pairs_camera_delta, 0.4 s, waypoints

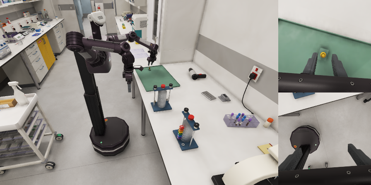R -69 -49 1060, 1 81 59, 4 59 -81, 110. L 144 -369 1877, -15 55 82, 90 -26 34, 34. Base. Camera 901, -1 -81 -59

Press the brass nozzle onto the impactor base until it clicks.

R: position x=+0 y=+0 z=+0 rotation rx=+0.1 ry=-0.1 rz=+0.1 | L: position x=-1 y=+7 z=+5 rotation rx=+0.0 ry=+0.0 rz=-0.1 | base forward=+0 left=+0 turn_left=+0.0
